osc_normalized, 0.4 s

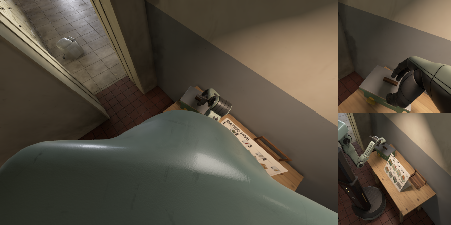R 509 -101 308, 11 32 -94, 93 -36 -2, 50, tips 19 22 149, 31 91 150, 9 91 150, -13 49 80. Base. Camera 87 15 966, 39 10 -91, 25 -97 0

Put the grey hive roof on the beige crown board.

done
